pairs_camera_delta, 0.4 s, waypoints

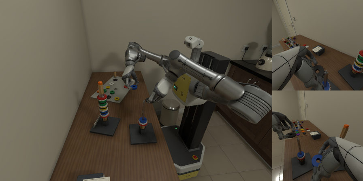R -12 -18 888, 38 90 20, -61 40 -68, 25, tips 15 21 122, 17 77 123, 7 48 68, -12 47 60. L 72 47 734, -48 64 60, 37 -48 80, 27, tips 15 -21 122, 17 -80 124, 7 -48 68, -11 -47 60. Base. Camera 710, 2 -85 -52

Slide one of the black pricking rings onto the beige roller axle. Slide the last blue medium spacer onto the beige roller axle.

R: position x=-1 y=+0 z=+1 rotation rx=-0.1 ry=+0.1 rz=-0.1 grip=-15 thumb thumb_x=+1 thumb_y=+6 thumb_z=-1 index index_x=+1 index_y=-7 index_z=-2 middle middle_x=+0 middle_y=+0 middle_z=+0 ring ring_x=+0 ring_y=-1 ring_z=+0 | L: position x=-29 y=-5 z=+12 rotation rx=+0.0 ry=-1.1 rz=-0.6 grip=-15 thumb thumb_x=+4 thumb_y=-14 thumb_z=-3 index index_x=+2 index_y=+14 index_z=-5 middle middle_x=+0 middle_y=+0 middle_z=+0 ring ring_x=+0 ring_y=+1 ring_z=+0 | base forward=+0 left=+0 turn_left=+0.0
